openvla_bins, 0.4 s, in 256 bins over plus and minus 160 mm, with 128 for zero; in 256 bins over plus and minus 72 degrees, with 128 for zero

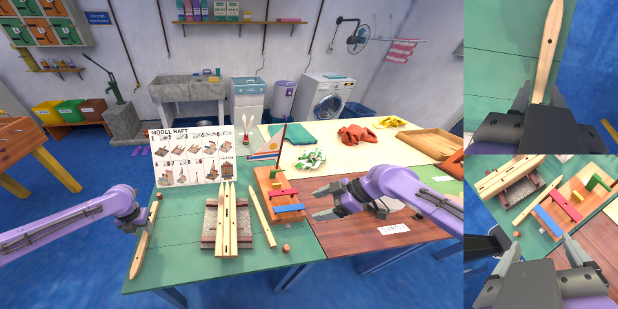R 296 175 532, -50 52 69, 38 -58 72, 85. L -345 297 603, 0 78 63, -99 7 -8, 41. Base. Head -2 39. Camera 657, 0 -77 -63

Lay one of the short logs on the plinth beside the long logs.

128 128 128 128 128 128 231 128 138 136 128 128 128 110 128 128 128 128 128
